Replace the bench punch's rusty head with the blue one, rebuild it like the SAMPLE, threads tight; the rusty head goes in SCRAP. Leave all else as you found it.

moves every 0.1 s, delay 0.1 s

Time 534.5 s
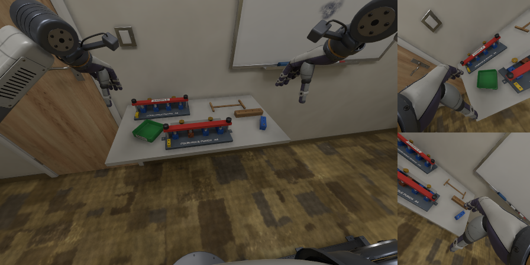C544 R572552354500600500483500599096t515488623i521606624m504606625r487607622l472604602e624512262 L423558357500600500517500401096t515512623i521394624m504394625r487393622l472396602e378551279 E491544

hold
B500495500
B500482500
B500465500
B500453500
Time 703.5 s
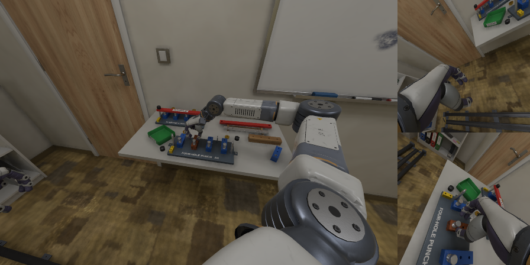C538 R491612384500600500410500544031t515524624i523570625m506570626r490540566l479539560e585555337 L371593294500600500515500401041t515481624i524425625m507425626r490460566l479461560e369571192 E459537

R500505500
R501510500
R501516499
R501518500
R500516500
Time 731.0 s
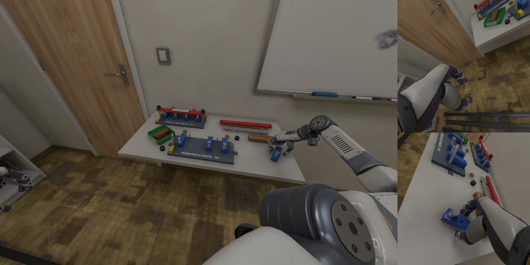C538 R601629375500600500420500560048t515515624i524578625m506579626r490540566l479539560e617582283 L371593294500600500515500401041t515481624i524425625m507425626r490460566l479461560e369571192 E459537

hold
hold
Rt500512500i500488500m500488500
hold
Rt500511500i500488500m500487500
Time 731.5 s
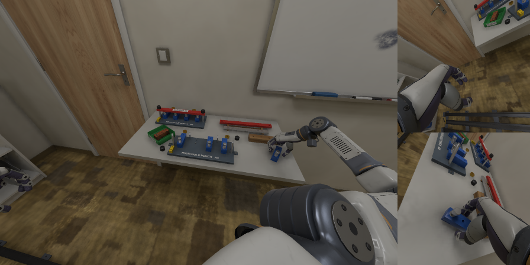C538 R601630375500600500420500560043t515518624i524576625m506576626r490540566l479539560e617583283 L371593294500600500515500401041t515481624i524425625m507425626r490460566l479461560e369571192 E459537

Rt500510500i500492500m500494499
Rt501502499i499499499m500498498l500500499
Rt501509497i499497498m500496497r500500497l501501498
Rt502515495i498494498m499493497l501500497
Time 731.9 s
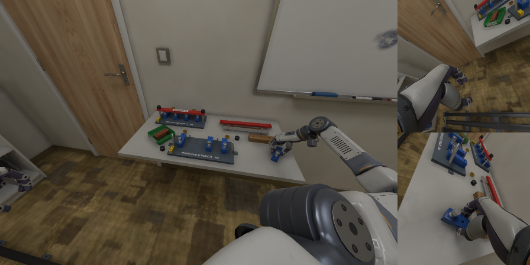C538 R601629375500600500420500560027t515525625i524567626m507567626r490540566l478539560e617583283 L371593294500600500515500401041t515481624i524425625m507425626r490460566l479461560e369571192 E459537

Ri499493498r500500497l501501497
R500497500t501515496i499491498m499491498r500500497
R500492500t501515496r500500497l500500498
R499488500r500500497l500500498
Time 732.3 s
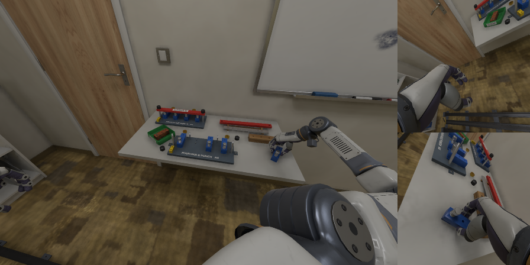C538 R601629375500600500420500560025t515527624i524567625m506567625r490540562l479540556e617583283 L371593294500600500515500401041t515481624i524425625m507425626r490460566l479461560e369571192 E459537

R499486500m500492497r500500497l500500498
R499488500
Rt501516496r500501497l500501498
hold
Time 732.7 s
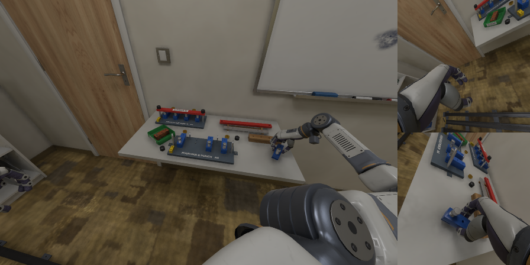C538 R601625375501600500420500560025t515526624i524567625m506566625r490540559l479540554e617581283 L371593294500600500515500401041t515481624i524425625m507425626r490460566l479461560e369571192 E459537

hold
Rr500501499l500501499
R498495500500499500500
R494488501
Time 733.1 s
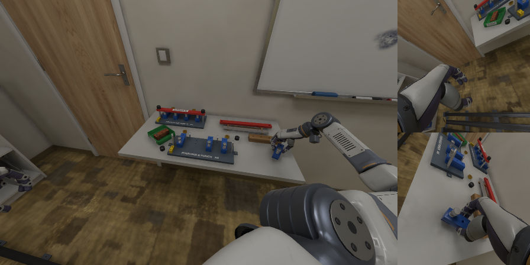C538 R601624375500600500420500560025t515526624i524566625m506566625r490541557l478541552e617581283 L371593294500600500515500401041t515481624i524425625m507425626r490460566l479461560e369571192 E459537

R486476502500498500500r499501499
R478463504500497500500e500493509
R470456505500496500500
R463456506500496500500
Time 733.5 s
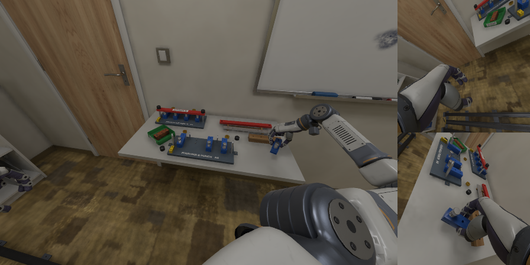C538 R594614376501600500418500557025t515526624i524566625m506566625r490542556l478542551e618579284 L371593294500600500515500401041t515481624i524425625m507425626r490460566l479461560e369571192 E459537

R455466507500495500500
R448479509500493501500
R442490511500492501500
R439497511500493500500e491491530
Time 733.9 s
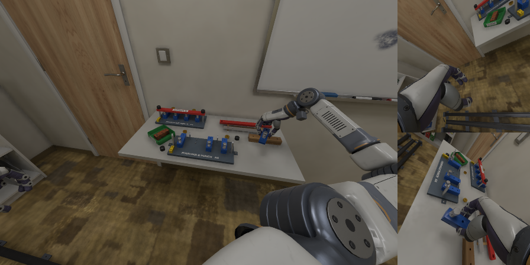C538 R575602379500600501413500550025t515526624i524566625m506566625r490542556l478542551e617574292 L371593294500600500515500401041t515481624i524425625m507425626r490460566l479461560e369571192 E459537

R437499511500493500500e489490532
R437499511500492500500e487485534
R437499511500492501500e483482538
R437499511500492501500
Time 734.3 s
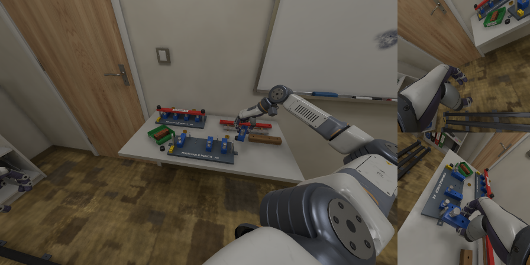C538 R549601384501600500408501540025t515526624i524566625m506566625r490542556l478542551e612569306 L371593294500600500515500401041t515481624i524425625m507425626r490460566l479461560e369571192 E459537

R437499512500492501500
R436499511500492500500
R437500511501493500500
R438502511501493500500t500516495r500501500l500500499
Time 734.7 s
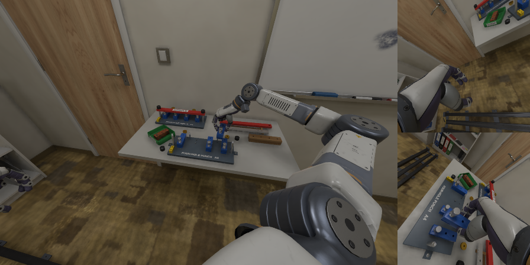C538 R520602389501600500404501528025t515526624i524566625m506566625r490542556l478542551e599557326 L371593294500600500515500401041t515481624i524425625m507425626r490460566l479461560e369571192 E459537

R443510510500493501500
R450522509500494501500
R460533507500495500500
R470539506501496500500e471497519
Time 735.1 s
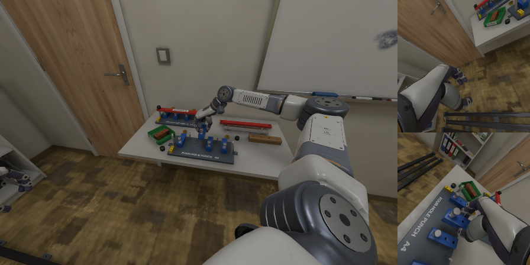C538 R500608392500600500402501520025t514526624i524566625m506566625r490543556l478542551e588552336 L371593294500600500515500401041t515481624i524425625m507425626r490460566l479461560e369571192 E459537

R480536504
R490524503501499501500
R496512501
hold
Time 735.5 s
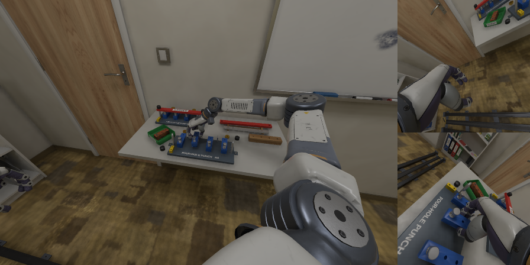C538 R492621393500600500401500517025t514526624i524566625m506566625r490543556l478542551e578553342 L371593294500600500515500401041t515481624i524425625m507425626r490460566l479461560e369571192 E459537

R501500500500500500500
hold
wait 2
R500499499499501501500
R500500499499502501500
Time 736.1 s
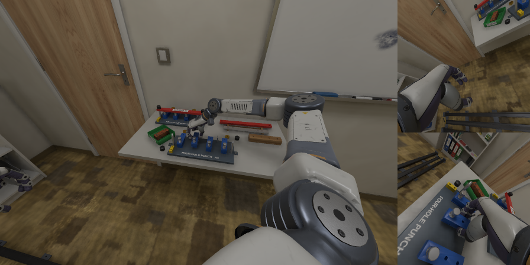C538 R493621393500600500401500517025t514526624i524566625m506566625r490543556l478542551e578553342 L371593294500600500515500401041t515481624i524425625m507425626r490460566l479461560e369571192 E459537

R500501499499502501500
R500502500499502501500
R500505500
R500508500
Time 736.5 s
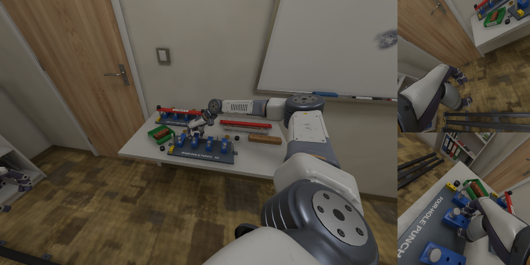C538 R492622393499600499402499519025t514526624i524566625m506566625r490543556l478542551e578553342 L371593294500600500515500401041t515481624i524425625m507425626r490460566l479461560e369571192 E459537

R500508499
R500506500
hold
hold
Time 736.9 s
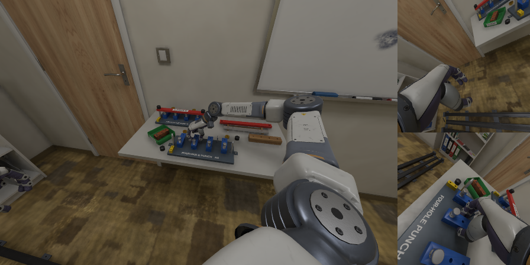C538 R492625393499600499402499520025t514526624i524566625m506566625r490543556l478542551e578554342 L371593294500600500515500401041t515481624i524425625m507425626r490460566l479461560e369571192 E459537

hold
hold
Rt502516496
R500500499
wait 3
Rt501508498i500496499m500496499
R500500499t500499500i500499500m500499500
Rt500498500i500502500m500502500
Rt500496500i500504500m500504500
Rt501490500i500511500m500512500r500499502l500499501
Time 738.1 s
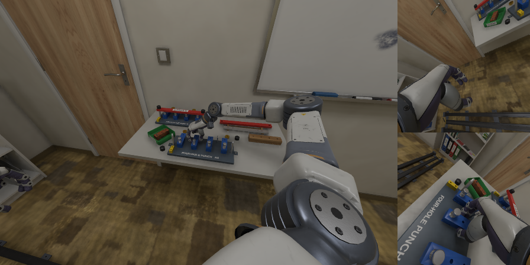C538 R492626393498600499402499520029t514524624i524567625m506568626r490543556l478542551e578554342 L371593294500600500515500401041t515481624i524425625m507425626r490460566l479461560e369571192 E459537

Rt501491500i500510500r500500504l501498505
Rt501495500r500499504l501499504
Rm500501499r500497504l501498504
Rr500498504l501499504
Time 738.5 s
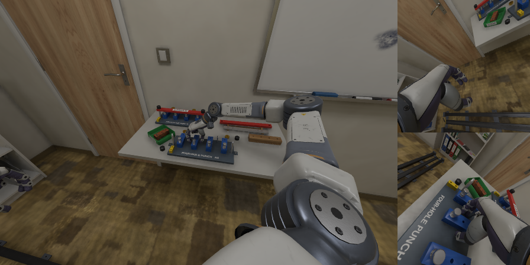C538 R492626393499600499402499520048t515515624i524578625m506579626r490542560l478540555e578554342 L371593294500600500515500401041t515481624i524425625m507425626r490460566l479461560e369571192 E459537

Rr500499505
R500498500l500501503
R500495500l500500501
R500490500l500500501
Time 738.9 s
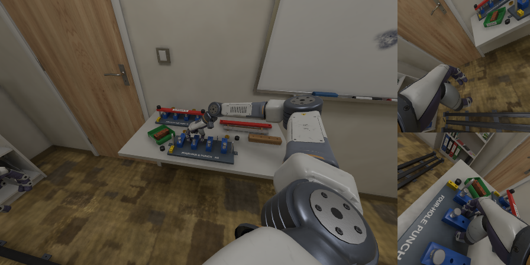C538 R492625393499600499402499520048t515515624i524578625m506578625r490540565l479539559e578554342 L371593294500600500515500401041t515481624i524425625m507425626r490460566l479461560e369571192 E459537

R500483500
R500479500t500505500i500495500m500496500
R500478500
R507481503500504500500i500495500m500496500
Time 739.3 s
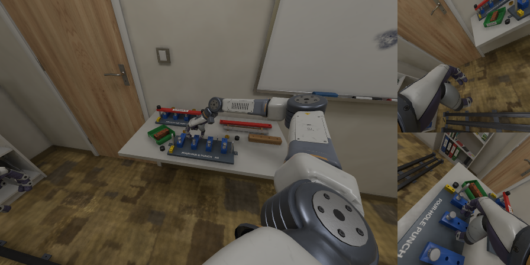C538 R493618393498600499402499520043t515518624i524576625m506576625r490540566l478539559e579553341 L371593294500600500515500401041t515481624i524425625m507425626r490460566l479461560e369571192 E459537

R519485508500511500500t500501500i500499500m500500501
R539492516500521500500t501506500i499497500m500498500r500500499l500500499
R558497524500531499500t500502500i500499500m500499500r500500501l501500500
R567500528500536499500t500508499i500495499m500495499r500500499l501500499
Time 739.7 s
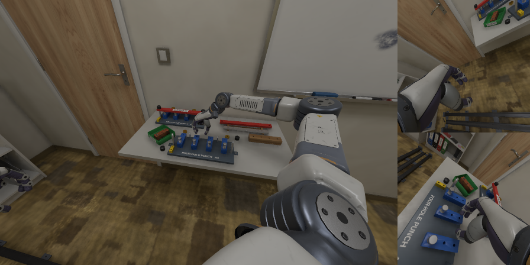C538 R503613398498600499408499540035t515522624i523572625m506573625r490540565l478539559e585553338 L371593294500600500515500401041t515481624i524425625m507425626r490460566l479461560e369571192 E459537

R565500527500536500500t500499500i500501500m500499500r500500501l500500501
R560500525500534500500
R558500525500533499500t500496501
R559500525501533499500
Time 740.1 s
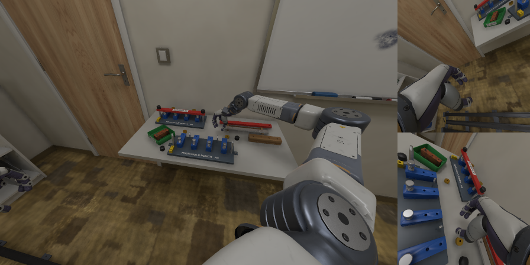C538 R529613409498600499439499579034t515523624i523572625m506572625r490540566l478539560e597557328 L371593294500600500515500401041t515481624i524425625m507425626r490460566l479461560e369571192 E459537

R560500525500534499500
R559501525500533499500
R558503525500532499500
R553509523500530499500
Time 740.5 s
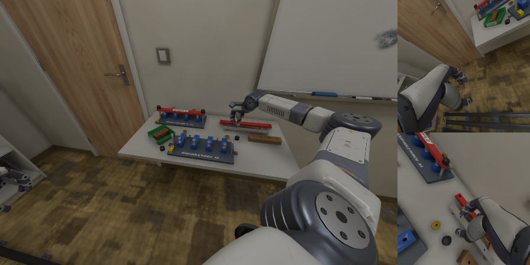C538 R554613419499600500482500598036t515521625i523572625m506572625r490540566l478539560e601558324 L371593294500600500515500401041t515481624i524425625m507425626r490460566l479461560e369571192 E459537

R545518519500526499500
R533523515500519499500
R521521509500512499500
R510515505500506499500
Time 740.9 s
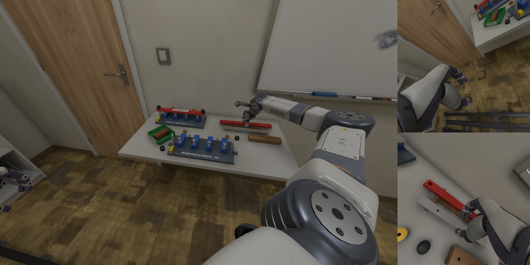C538 R571620427499600500515500599036t515521625i523572625m506572625r490540566l478539560e599558326 L371593294500600500515500401041t515481624i524425625m507425626r490460566l479461560e369571192 E459537

hold
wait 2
R500500500
hold
R500504500
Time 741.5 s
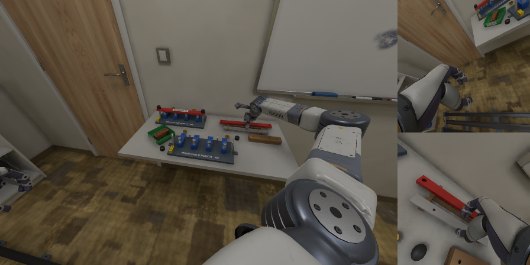C538 R573623427500600500518500598036t515521625i523572625m506572625r490540566l478539560e598558327 L371593294500600500515500401041t515481624i524425625m507425626r490460566l479461560e369571192 E459537

R500508500
R500513501
R500517500
R500515500
